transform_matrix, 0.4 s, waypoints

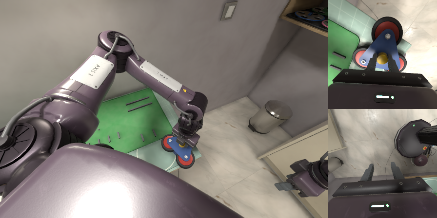R 371 -291 974, 0 1 -100, -82 57 0, 50. L 367 75 862, 0 0 -100, -17 -99 0, 30. Base. Head 30 54. Camera 119 35 1471, 51 30 -81, 50 -87 0
right matrix: -0.572 -0.820 0.000 0.371 -0.820 0.572 0.008 -0.291 -0.007 0.004 -1.000 0.974; gripper: 0.050
left matrix: 0.985 -0.170 0.000 0.367 -0.170 -0.985 0.001 0.075 0.000 -0.001 -1.000 0.862; gripper: 0.030
base: 0.000 0.000 0.000
head: 0.525 0.943

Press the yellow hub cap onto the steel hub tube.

right matrix: -0.560 -0.829 -0.005 0.371 -0.829 0.560 0.003 -0.290 0.000 0.006 -1.000 0.974
left matrix: 0.985 -0.171 0.000 0.367 -0.171 -0.985 -0.002 0.074 0.001 0.002 -1.000 0.852; gripper: 0.000
base: 0.000 -0.001 0.000
head: 0.523 0.942
